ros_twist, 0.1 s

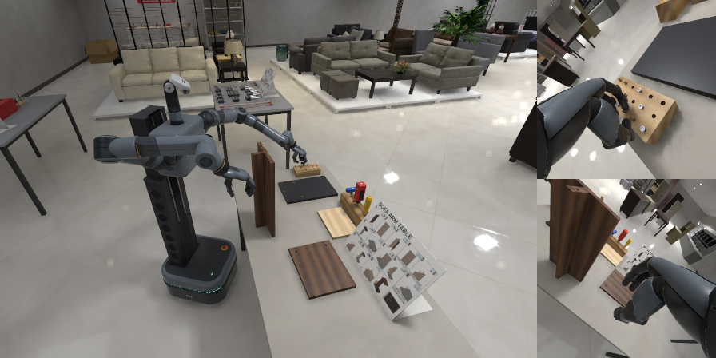R 496 -343 1157, 2 0 -100, 82 58 2, 45, tips 17 16 124, 26 78 124, 6 78 124, -15 78 121. L 614 548 789, -1 0 -100, -100 -6 1, 5, tips 17 -31 107, 25 -61 109, 6 -44 75, -13 -40 66. Base. Camera 831 -1157 1799, -21 80 -56, 97 25 -1

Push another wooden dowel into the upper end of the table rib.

right_twist: {linear: {x: 0.000, y: 0.000, z: 0.000}, angular: {x: 0.00, y: 0.00, z: 0.00}}
right_gripper: {position: 0.045}
right_thumb: {thumb_x: 0.000, thumb_y: 0.000, thumb_z: 0.000}
right_index: {index_x: 0.000, index_y: 0.000, index_z: 0.000}
right_middle: {middle_x: 0.000, middle_y: 0.000, middle_z: 0.000}
right_ring: {ring_x: 0.000, ring_y: 0.000, ring_z: 0.000}
left_twist: {linear: {x: 0.003, y: 0.013, z: -0.050}, angular: {x: 0.00, y: 0.00, z: 0.00}}
left_gripper: {position: 0.005}
left_thumb: {thumb_x: 0.000, thumb_y: 0.000, thumb_z: 0.000}
left_index: {index_x: 0.000, index_y: 0.000, index_z: 0.000}
left_middle: {middle_x: 0.000, middle_y: 0.000, middle_z: 0.000}
left_ring: {ring_x: 0.000, ring_y: 0.000, ring_z: 0.000}
cmd_vel: {linear: {x: 0.000, y: 0.000}, angular: {z: 0.00}}
